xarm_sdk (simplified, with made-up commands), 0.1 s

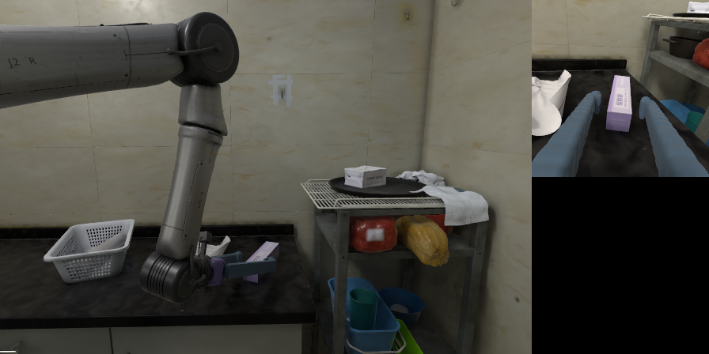R 181 -821 58, 35 -86 -36, -93 -38 0, 91. Camera -461 -223 489, 69 -71 -17, -72 -69 -1
arm.set_servo_cartesian([180.6, -821.3, 57.5, -179.7, -68.8, -68.0])
arm.set_gripper_position(405)

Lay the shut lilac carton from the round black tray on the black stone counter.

arm.set_servo_cartesian([177.2, -813.7, 98.6, -180.1, -67.7, -67.2])
